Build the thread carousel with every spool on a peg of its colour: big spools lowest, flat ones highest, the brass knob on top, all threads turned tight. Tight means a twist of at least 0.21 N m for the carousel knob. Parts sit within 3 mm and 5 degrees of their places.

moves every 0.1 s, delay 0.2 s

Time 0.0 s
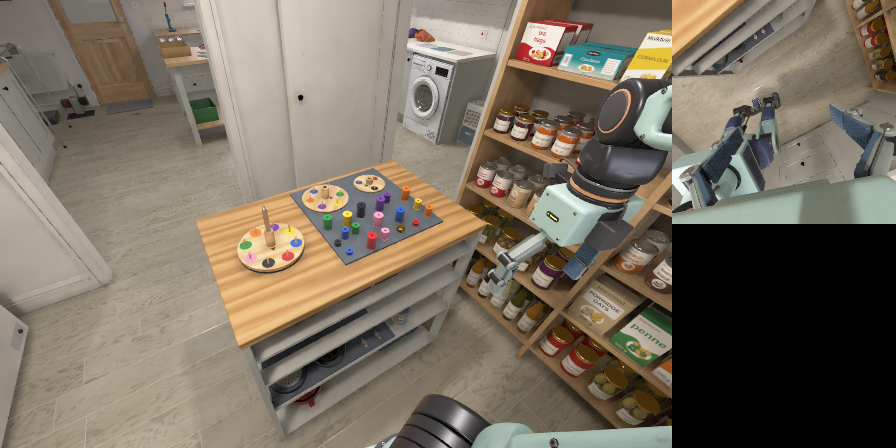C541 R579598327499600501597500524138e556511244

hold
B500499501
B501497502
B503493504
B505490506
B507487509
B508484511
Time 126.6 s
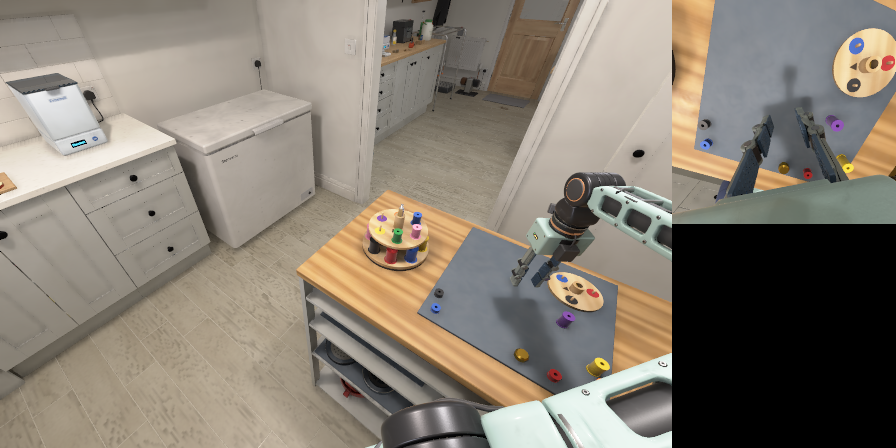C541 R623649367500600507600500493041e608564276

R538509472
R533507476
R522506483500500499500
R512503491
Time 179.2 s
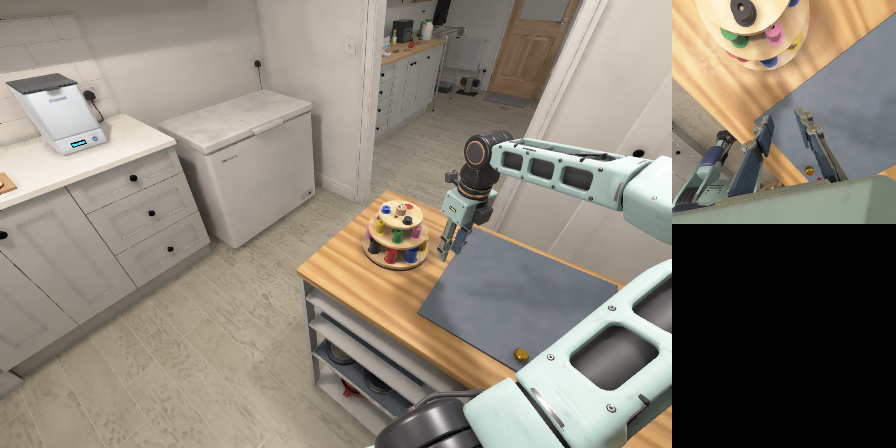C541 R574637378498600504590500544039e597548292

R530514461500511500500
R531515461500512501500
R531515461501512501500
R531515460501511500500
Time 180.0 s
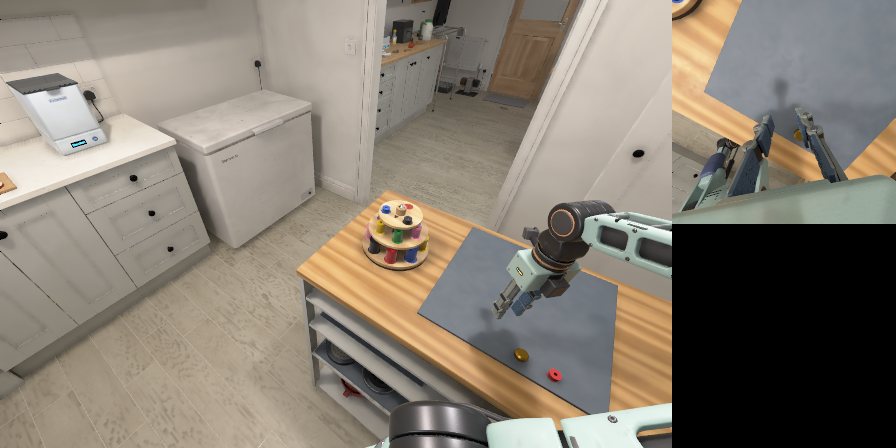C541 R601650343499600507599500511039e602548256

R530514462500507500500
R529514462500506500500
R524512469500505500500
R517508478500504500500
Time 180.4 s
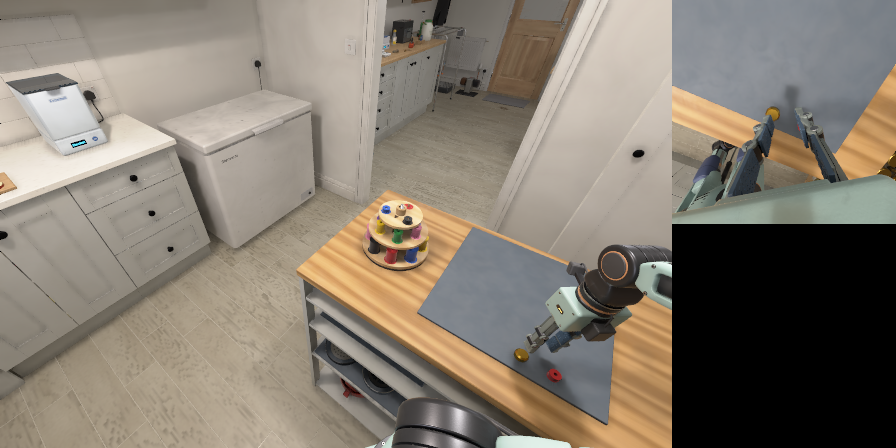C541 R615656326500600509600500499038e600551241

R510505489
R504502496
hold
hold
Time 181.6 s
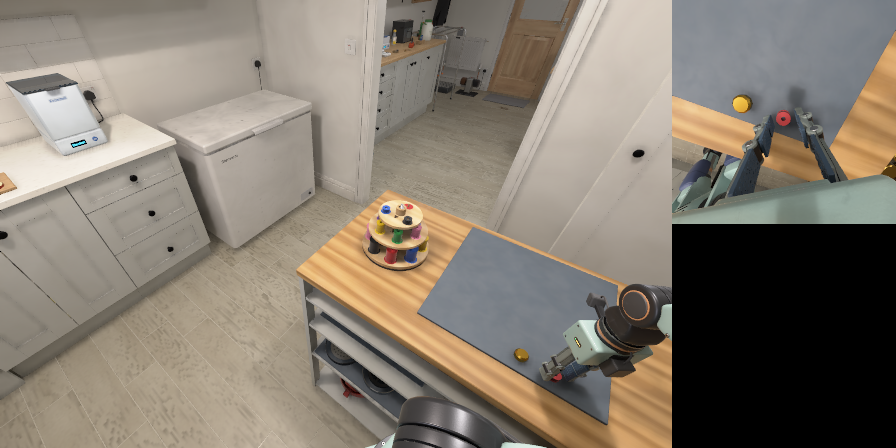C541 R620667320501600509600500496030e602555238

hold
hold
R500501500500500500494
hold
hold
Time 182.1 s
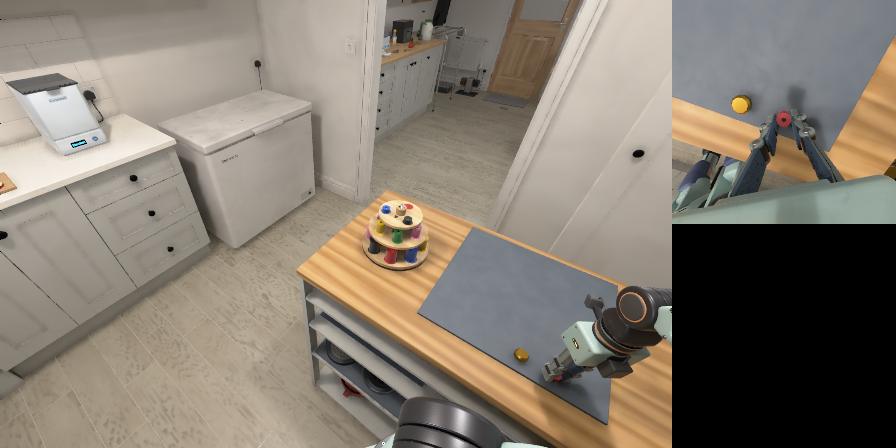C541 R620667320501600509600500496023e602556238

R500493500
R499485502e497495497
R494479510
R488478520
R482479531500501500500
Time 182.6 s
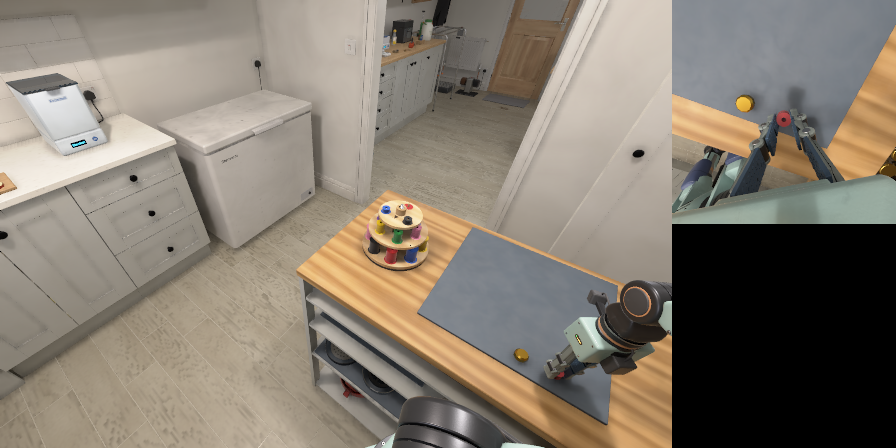C541 R618662322501600509600500496022e601553238

R478482538
R476484543500501500500
R475486544500502500500
R474486545500502500500
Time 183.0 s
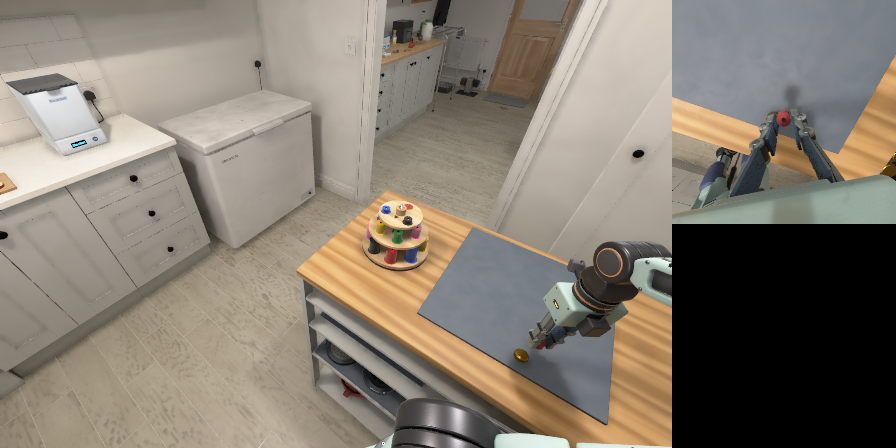C541 R609653337501600509600500494022e601549251

R473486545501502500500
R474486545501503500500e498499538
R474485545
R474485545501502500500
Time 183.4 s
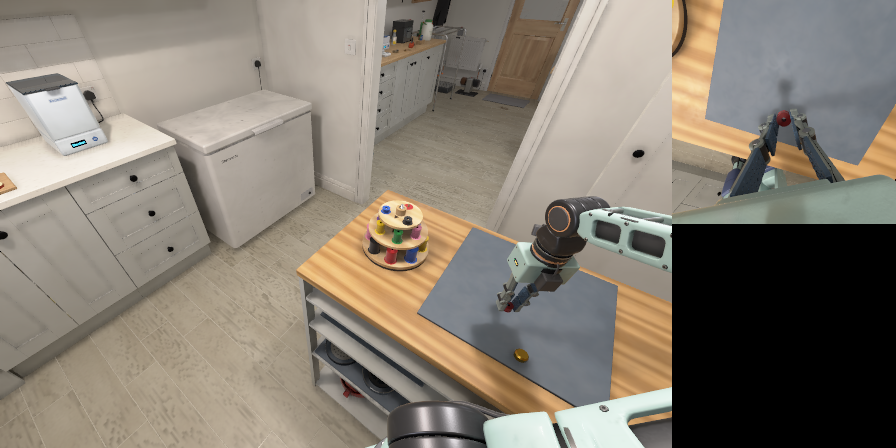C541 R596646360501600508600500490022e601546269

R475486544501503500500
R473486545501503500500
R474486546500503500500
R474486545
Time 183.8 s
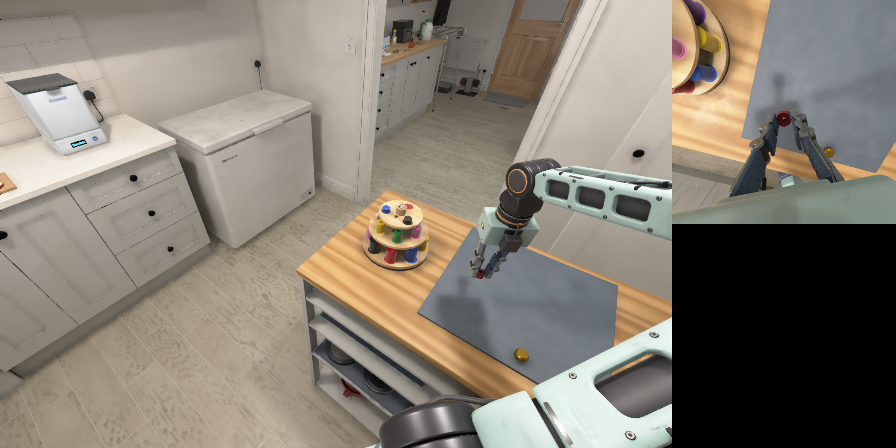C541 R585640377501600509599500487022e597546288

R474485546501502500500
R474486544501503500500
R474486544501503500500
R474486545501502499500
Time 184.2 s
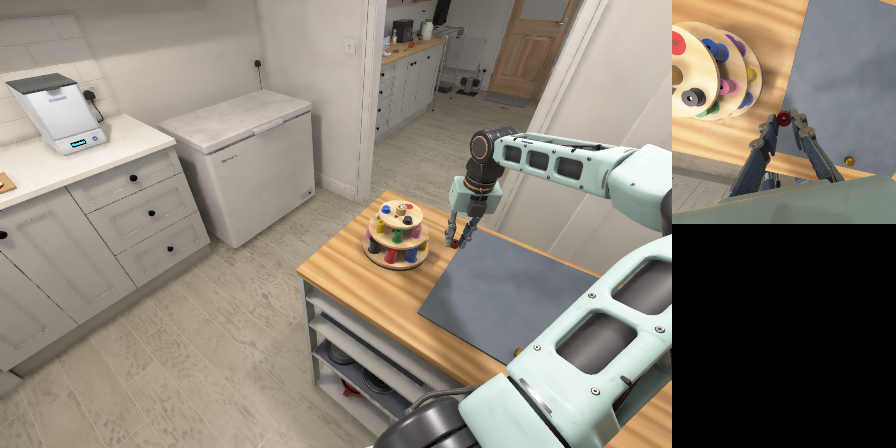C541 R574634397501600508599500483022e590548306

R474486546501502499500
R474486545
R474487544501501499500
R476490541501502499500
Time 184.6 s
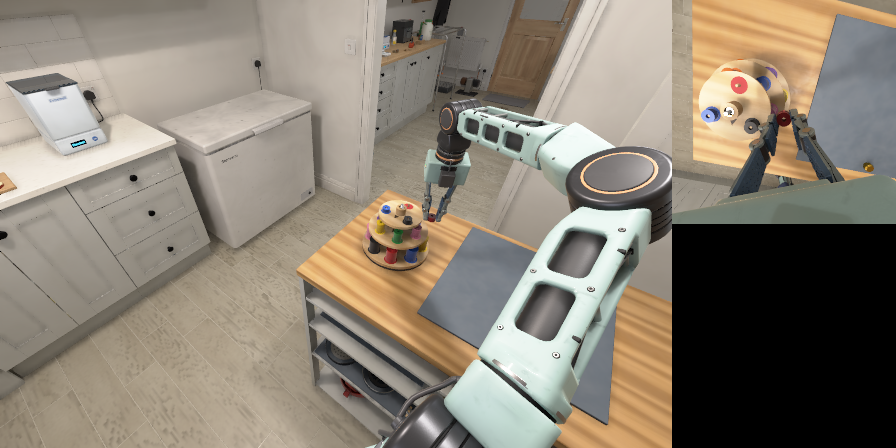C541 R562628417501600508598500480022e577553325

R479496536
R488503523
R495509509
R500506502
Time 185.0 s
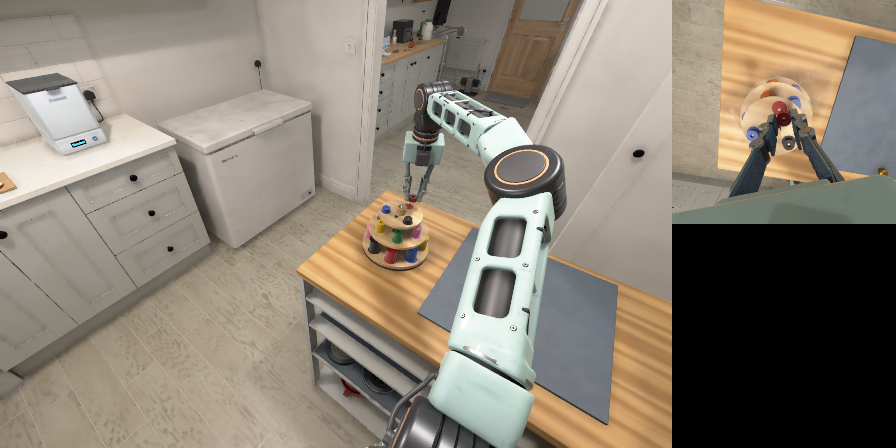C541 R553626431502600507598499479022e562560338

hold
hold
R500500500
R500501500
R500505501
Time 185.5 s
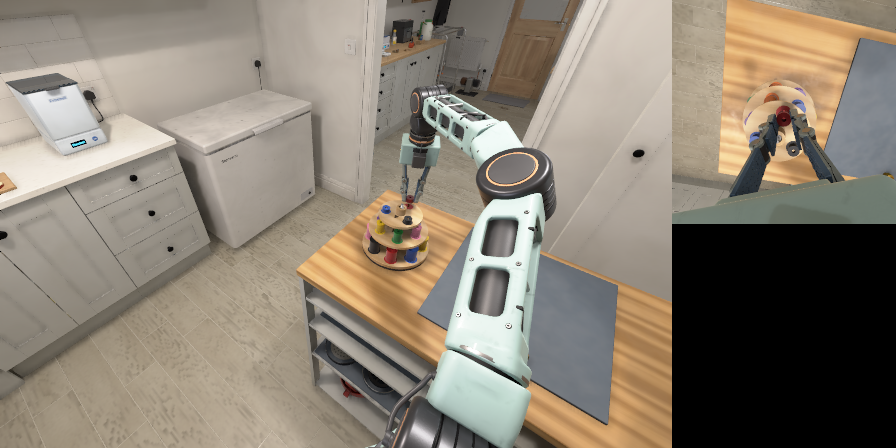C541 R553628432502600509598500479022e563561339

R500510501
R500513501
R500512501
R500508500
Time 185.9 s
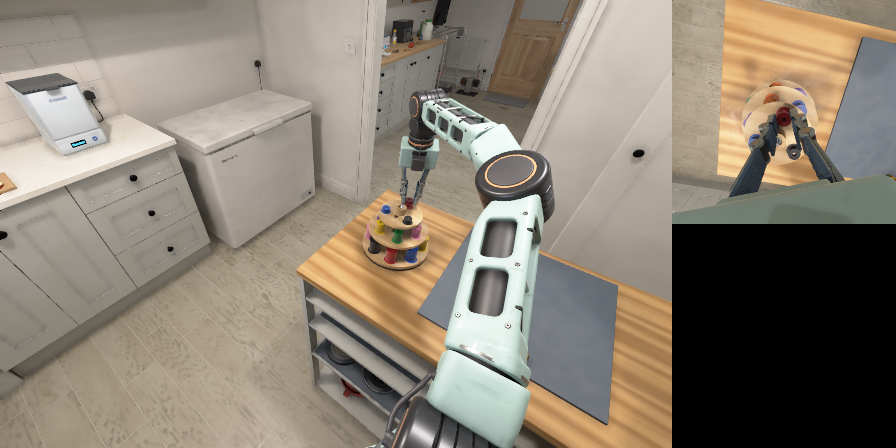C541 R553631432502600508598500479022e563562339

hold
hold
hold
R500500500500500500516
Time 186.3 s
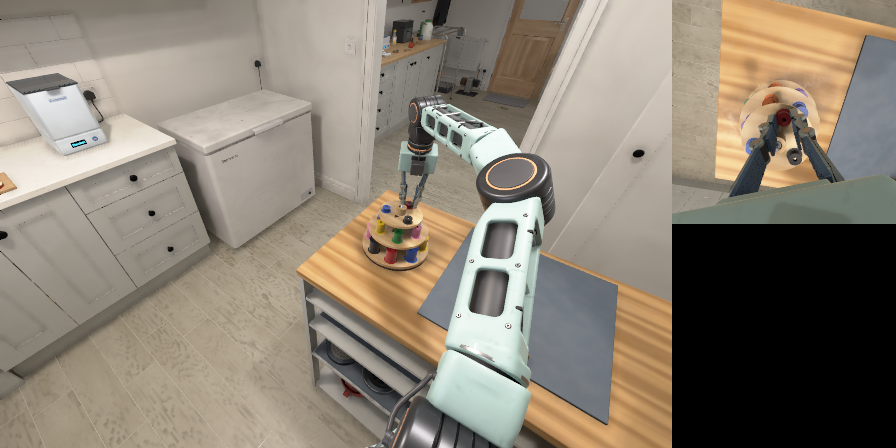C541 R553633432502600509598500479022e563563339

hold
hold
hold
R500499500
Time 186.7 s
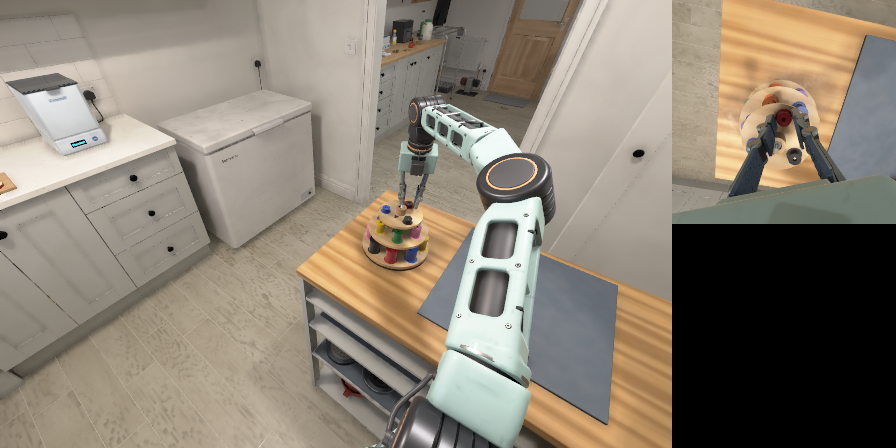C541 R553633432502600509598500479039e564563339

R500492500
R500484500
R502475497
R505472491
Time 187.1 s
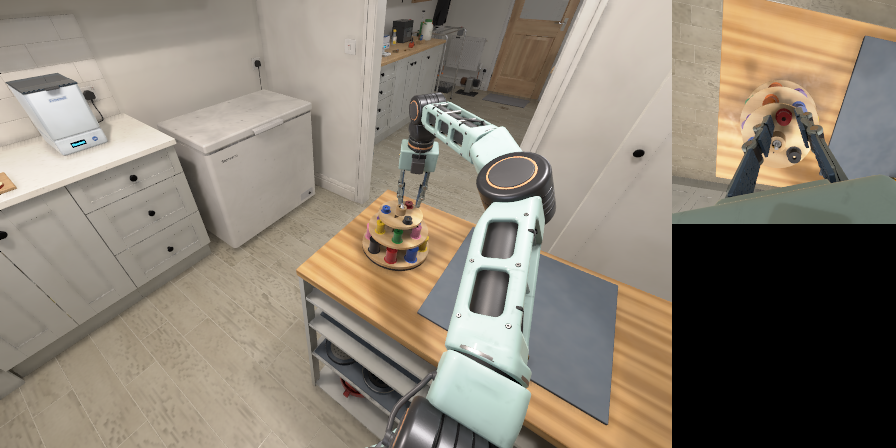C541 R553630432502600509598500479039e563562339

R512482478500498500500
R517495467499496501500
R522507459499494501500
R523514457499492501503
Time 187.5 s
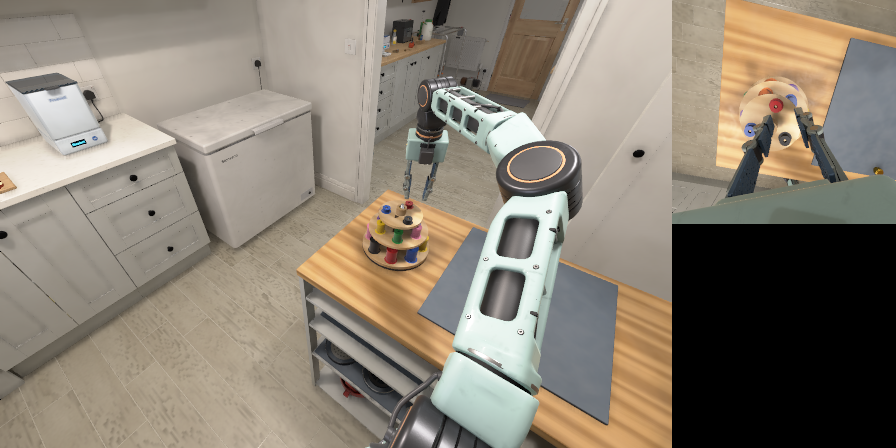C541 R558622423502600509598500482039e570554331

R523517455498490500500
R523516455498489500500
R523517456498489501500
R523518455497488501503
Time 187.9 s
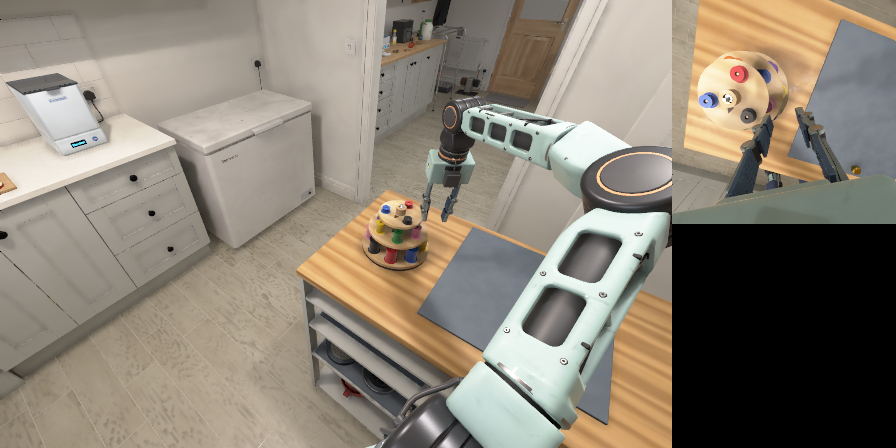C541 R568629404501600508600499496042e585549313

R523517456497487501500e523503465
R522517456498487500500e522504463
R524517455498487500500
R522516457498487500500
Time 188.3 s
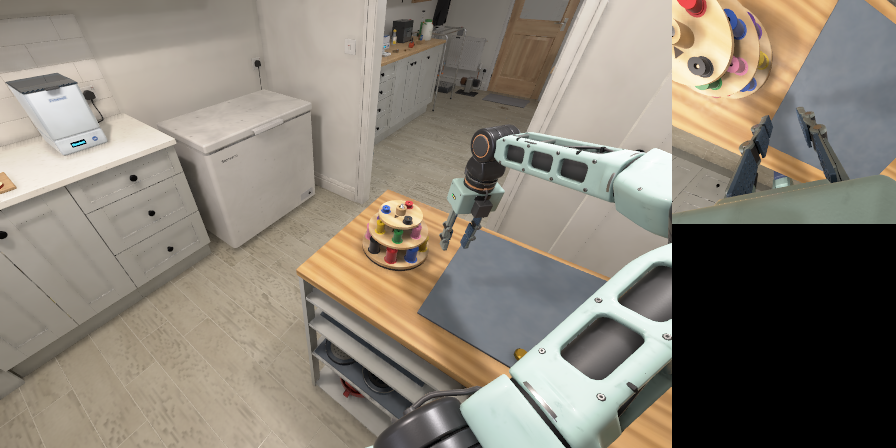C541 R578637384500600506599499515045e596549296

R523518456497487500500
R523518456497488500500
R523517457498488500500
R523517456498488499500
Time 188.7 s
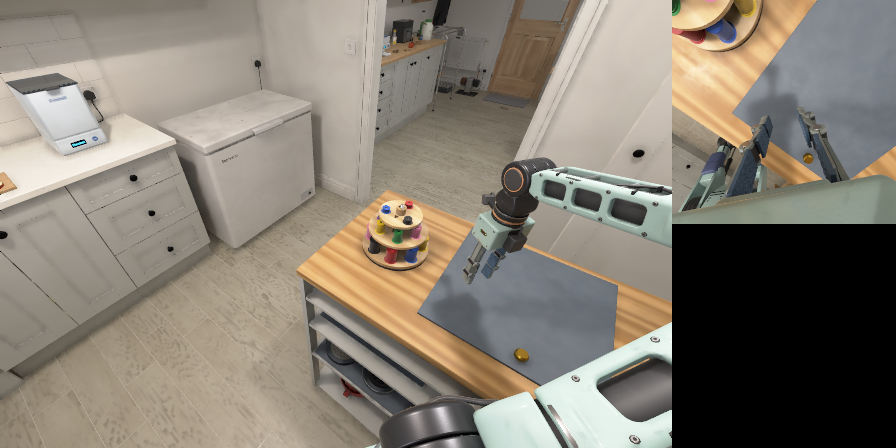C541 R588644365499600503594500534045e602550279

R522516455498489499500e507507461
R522516456498490500500
R522517457498492500500
R521516461499493500500
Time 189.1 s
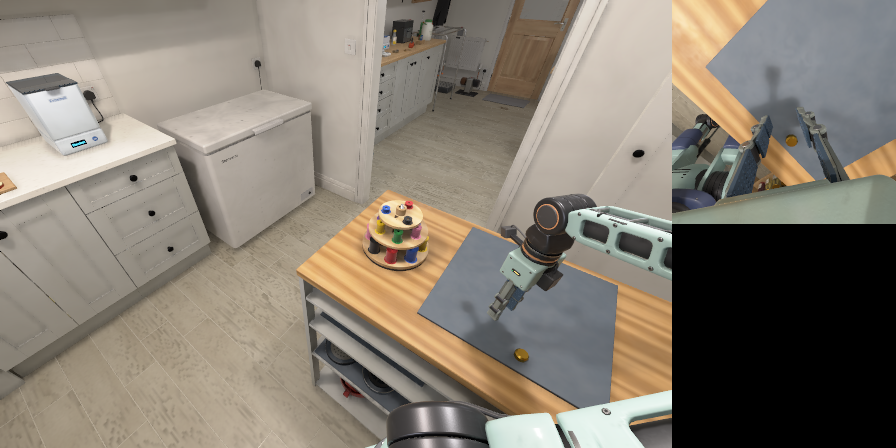C541 R599652345500600501587500550045e605553262

R515512470499495500500
R510507481
R505503491499499499500
hold
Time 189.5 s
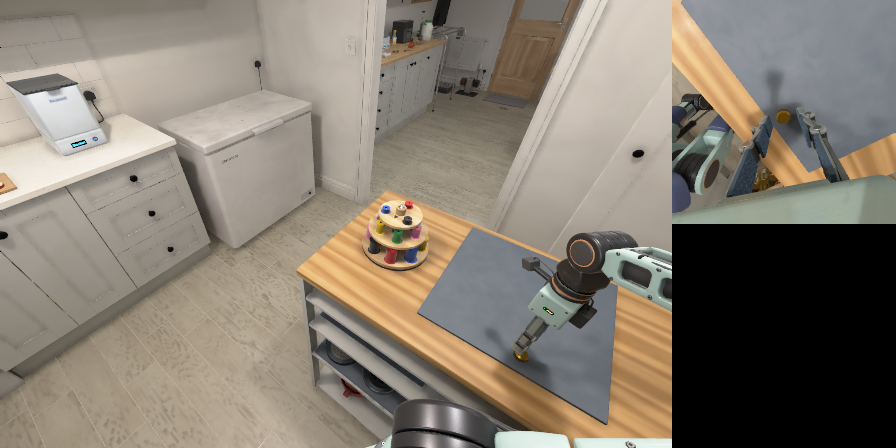C541 R606657332499600500583500556045e605555250

hold
hold
R499504500
R499509499
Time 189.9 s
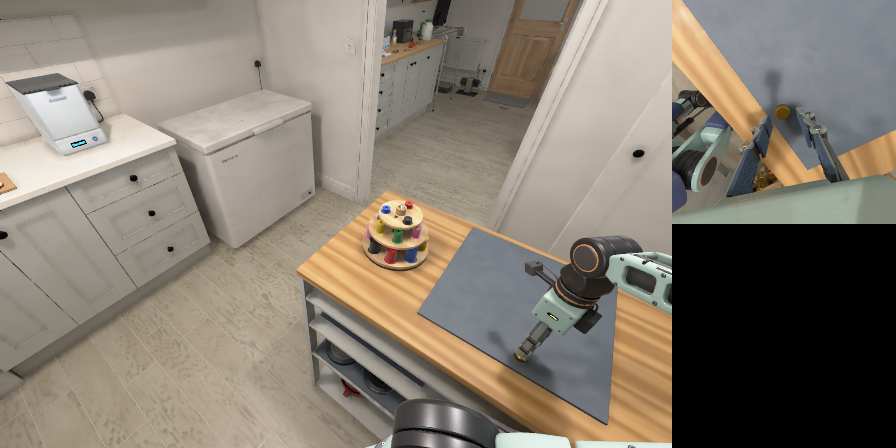C541 R606657331500600500582500557045e605555250

R499516499
R499520499
R499517500
R500511500500500500477
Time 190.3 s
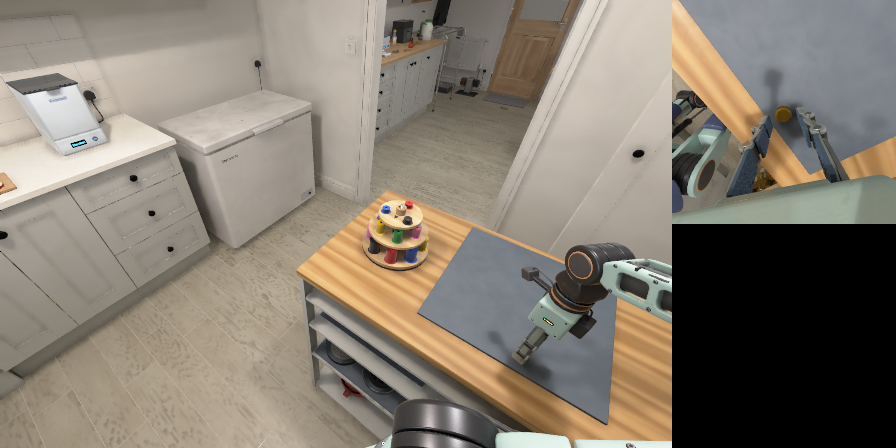C541 R605664331500600500583500556045e606558251

R500506500
R500503500
hold
R500501500
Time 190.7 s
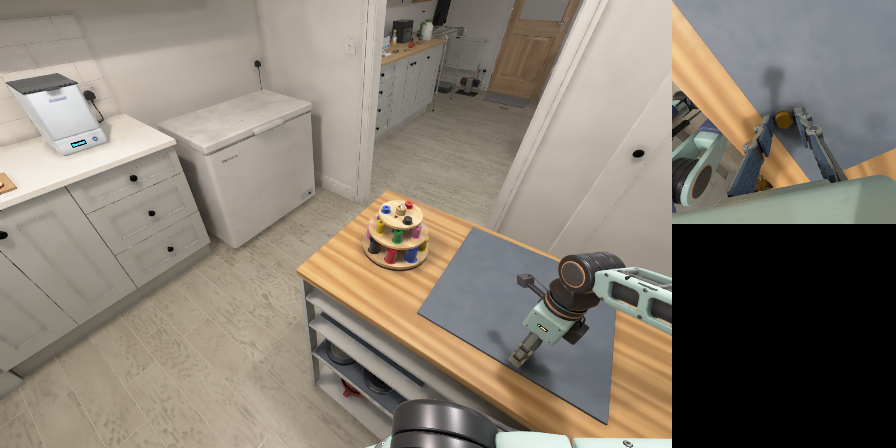C541 R605667331500600500583500556029e607559252

hold
R500501500500500500492
hold
hold
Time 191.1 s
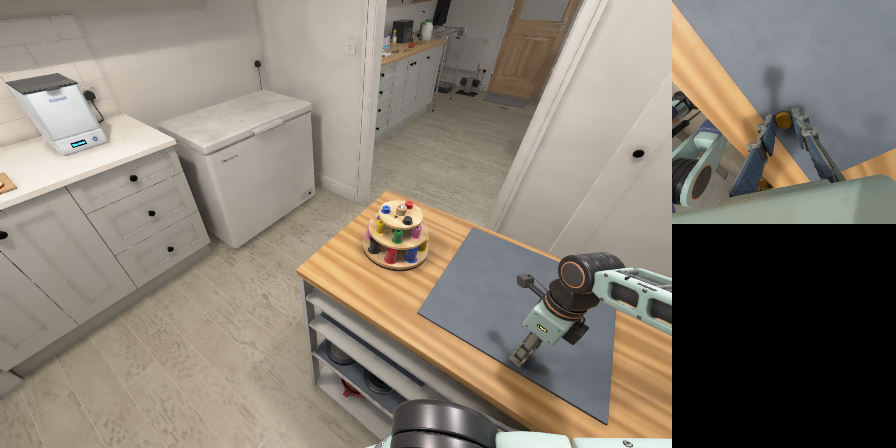C541 R606667331500600500583500556028e607559252

R500495501e500501496
R499488503
R493482511500498500500
R486479521500495500500
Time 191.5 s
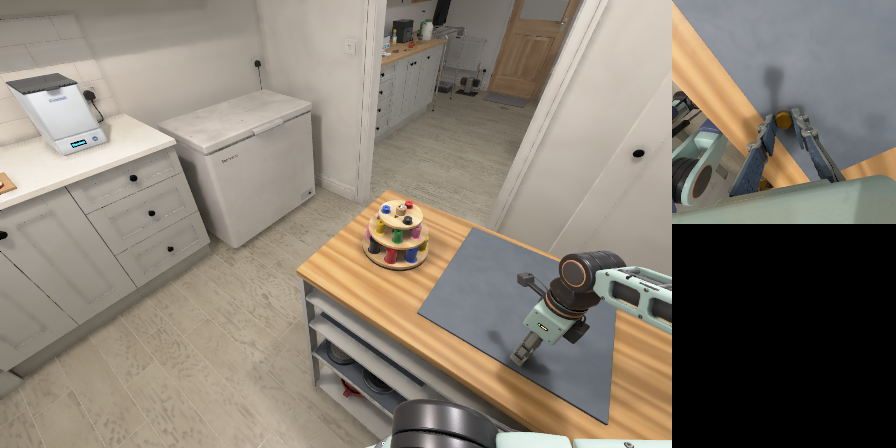C541 R605664331500600500583500556028e606559251

R481479531500489500500
R478480536500484500500
R475480540500480500500
R474480541500477500500
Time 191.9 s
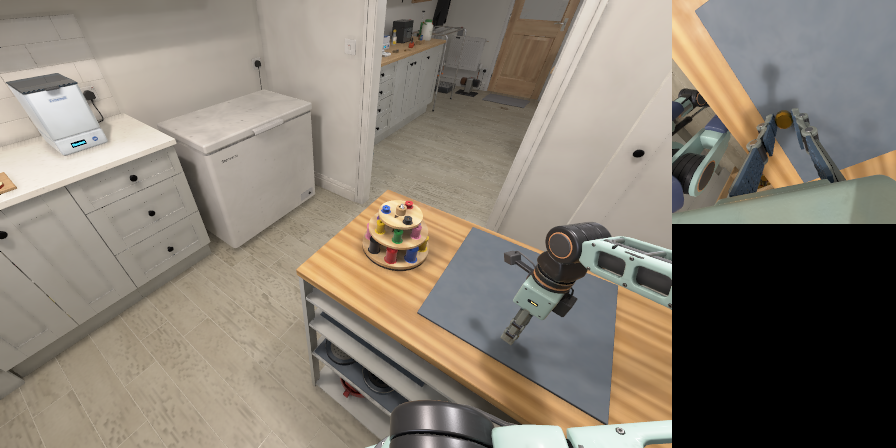C541 R597655344500600500573500569028e606556262

R474481541500474500500
R475481540500472500500e498506537
R475481541501471500500
R474481541501470501500
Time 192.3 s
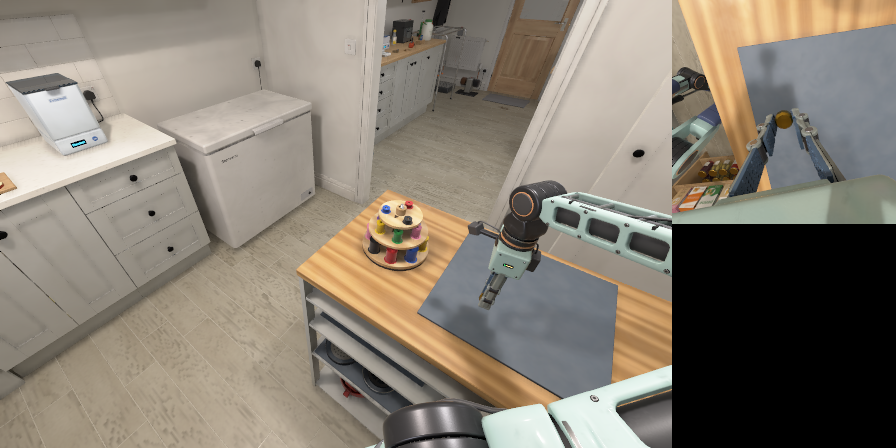C541 R586647362500600499541500591028e605556279

R474480542500469500500
R474481541500469500500
R474481541500468500500
R475481540501469500500
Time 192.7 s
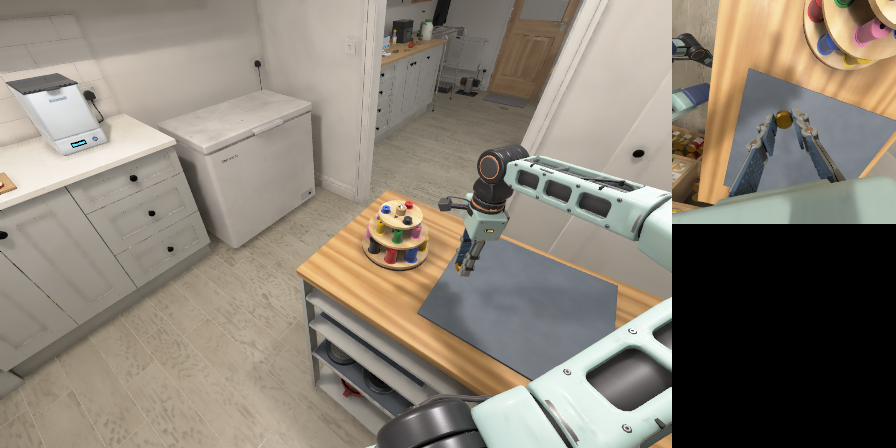C541 R574638380500600499495501600028e601559297

R475480541501470500500
R474480541501470500500e477508540
R474481541501472500500
R474481541501474500500
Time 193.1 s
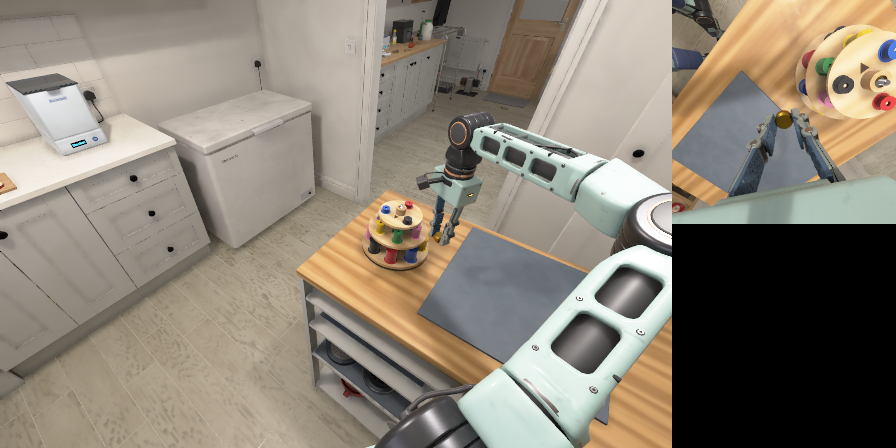C541 R563629398500600499450500587028e591561315

R474481540501477499500e460493537
R474482540501479499500e456494535
R477485537501483499500e458501531
R481492532501488500500
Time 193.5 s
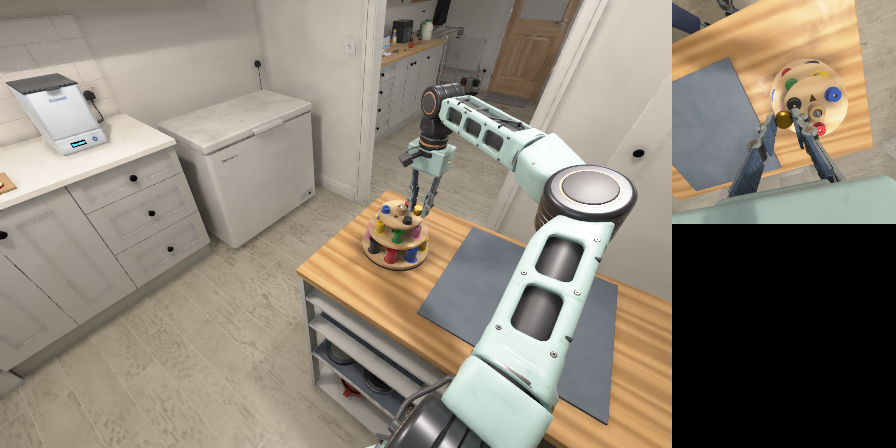C541 R552621415500600499422500563028e574561332

R489502519501494500500
R497508507
R501505502
hold
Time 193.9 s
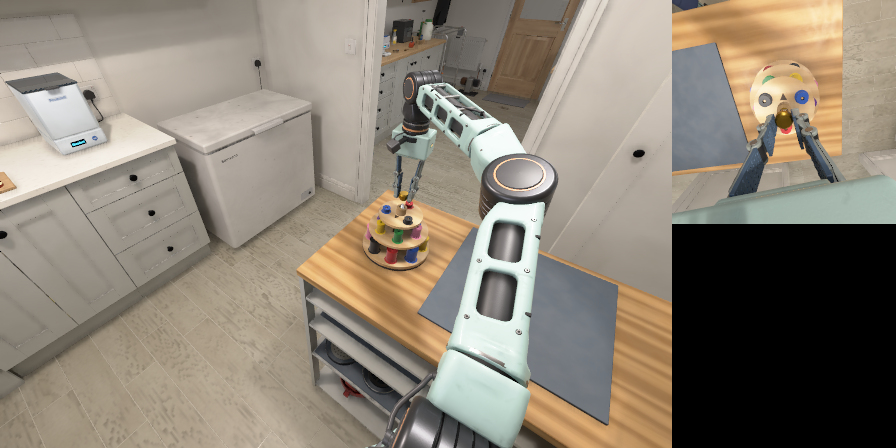C541 R546621425500600500416500554028e563564339

R499500500
hold
R500501500
R500504499
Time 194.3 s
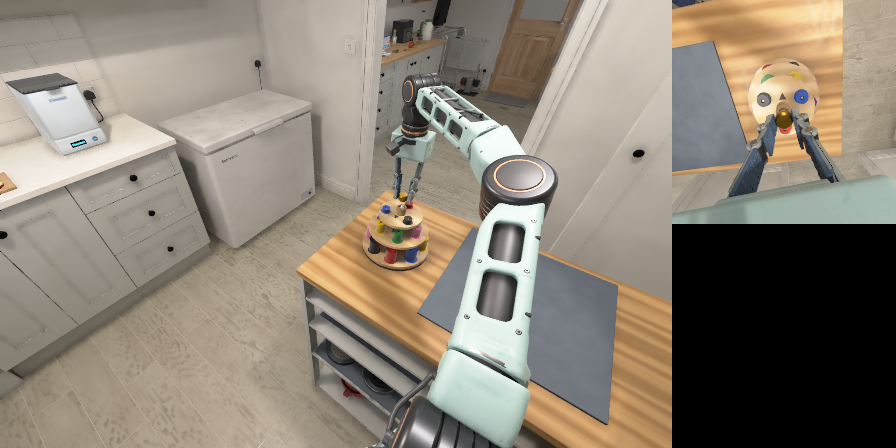C541 R546621425500600500416500554028e564564339

R500507498
R500508499
R500508500
R500508500
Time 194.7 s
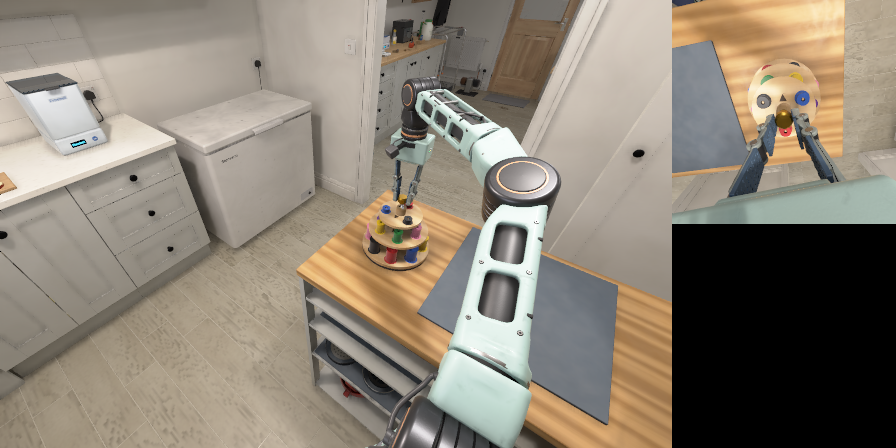C541 R546624424500600500416500554028e565565339

R500508500
R500509500
hold
hold
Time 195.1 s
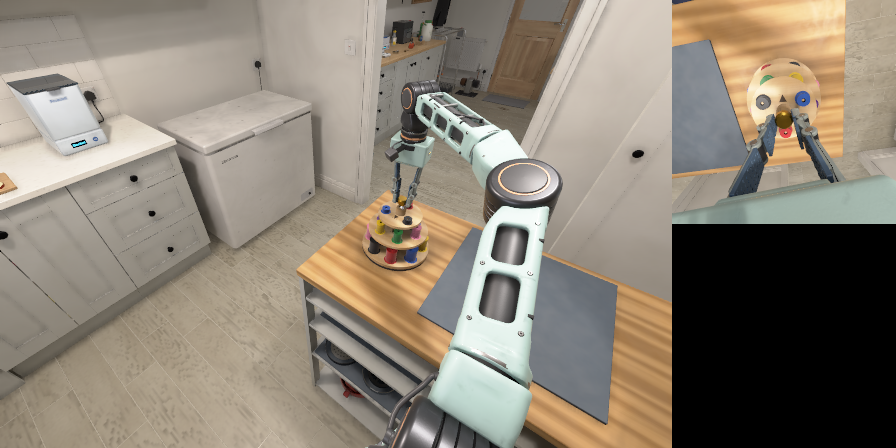C541 R546625425500600501416500554028e565565339

R501506500
R501503501
R501500501
R501498501
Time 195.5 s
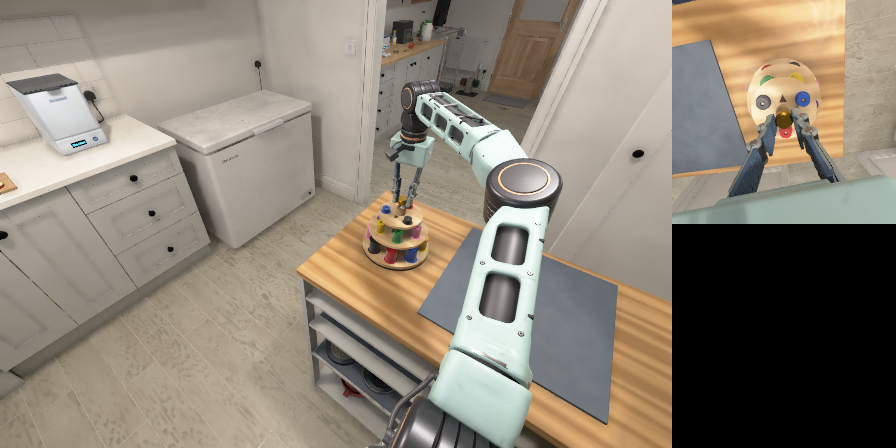C541 R546624424500600500416500554028e565565339

R501497500
hold
hold
hold
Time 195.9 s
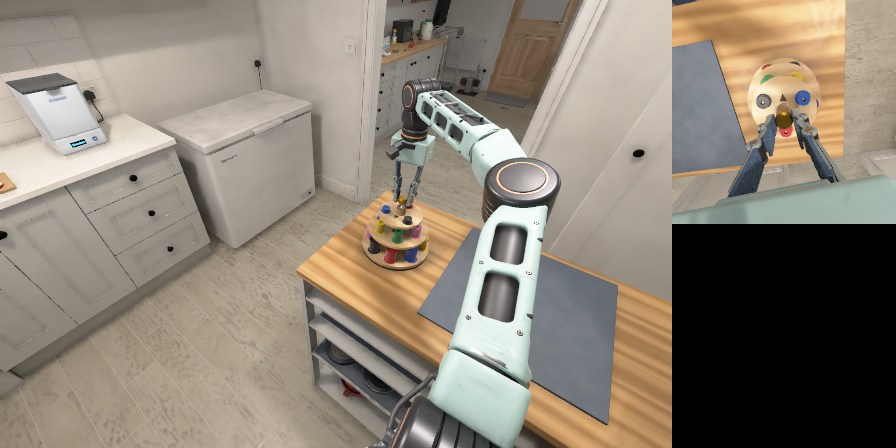C541 R546624424500600500416500554028e565565339

hold
R500501501
R500502501
R500503500
R500503499
R500504500
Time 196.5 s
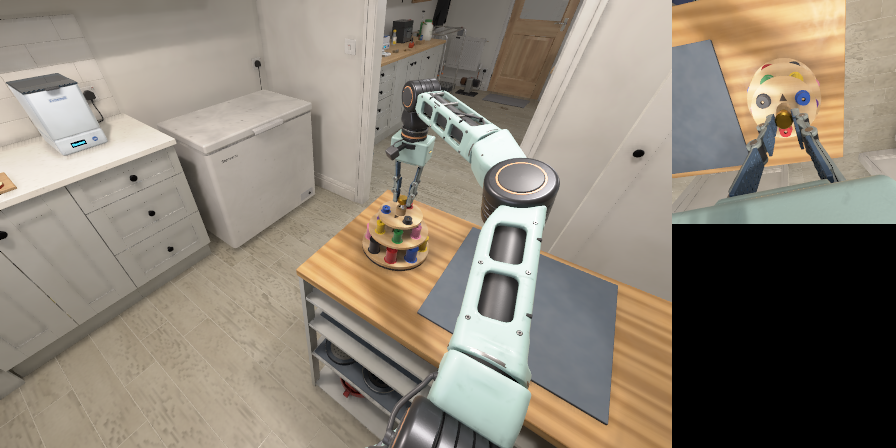C541 R546624425500600500416500554028e565565339

R500504500
R500503500
R500502500
hold
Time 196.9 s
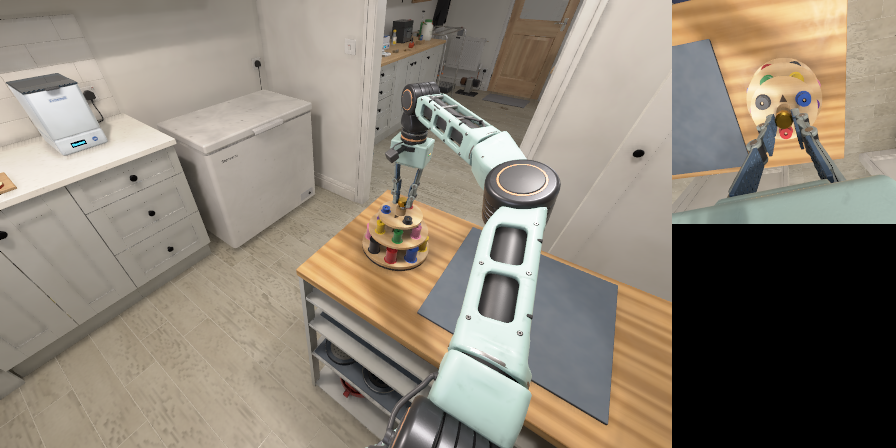C541 R546626424500600500416500554028e565566339

hold
R500501500500522500505
R500501500500544500500
R500501500501551500500
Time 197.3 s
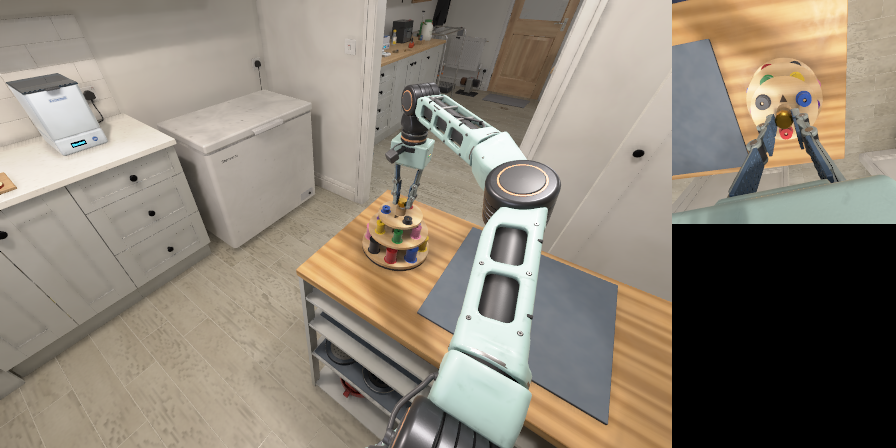C541 R546626425500600500423500564028e565565339

R500501500501551500500
R500501500501553500500
R500501500500552500500
R500501500500552500500
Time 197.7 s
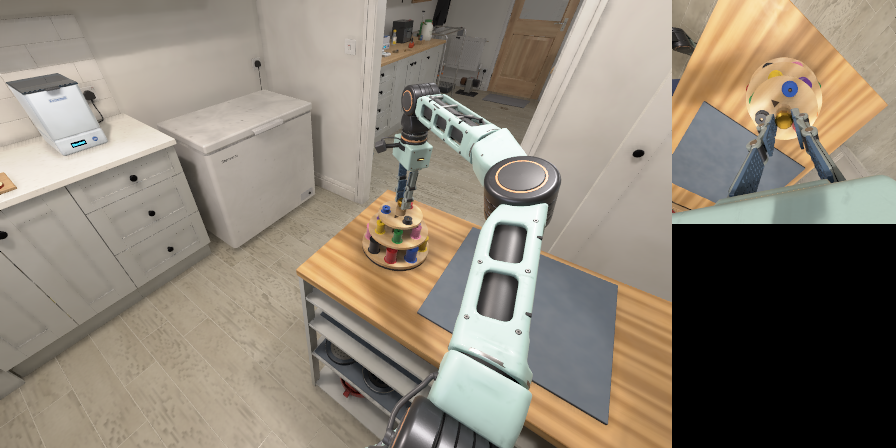C541 R546626425500600500491500600028e565563339

R500501500501552500500
R500501500501552500500
R500501500501552500500
R500501500501552500500
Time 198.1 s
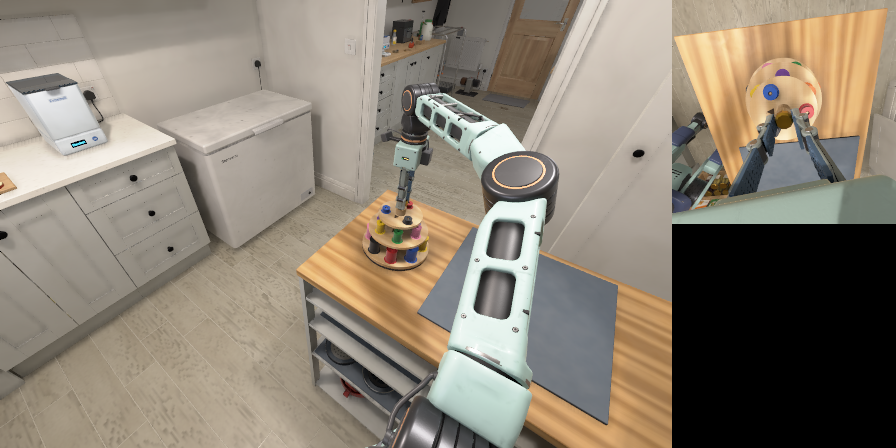C541 R546626425500600500565500576028e563561339

R500501500500552499500
R500501500500552499500
R500501500501553500500
R500501500501552500500
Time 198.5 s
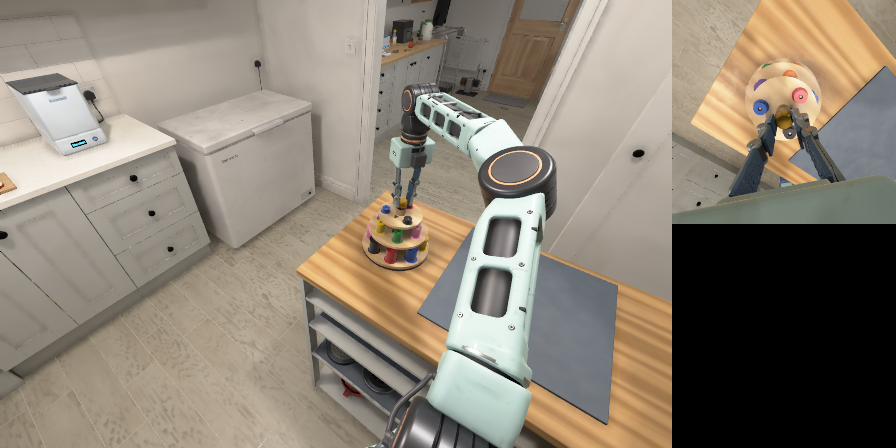C541 R546626425500600500600500507028e562559338

R500501500500552500500
R500501500500553500500
R500501500501551500500
R501501500501552499500
